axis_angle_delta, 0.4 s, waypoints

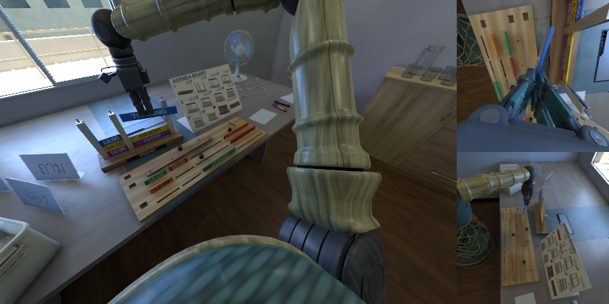R 717 -107 267, 0 0 -100, 95 -30 0, 5. Camera 116 -49 546, 58 -43 -69, -59 -81 0

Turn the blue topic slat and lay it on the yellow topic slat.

position: 1.5 2.4 1.9; rotation: 0.02 -0.01 1.00 18.6; gripper: 0.0
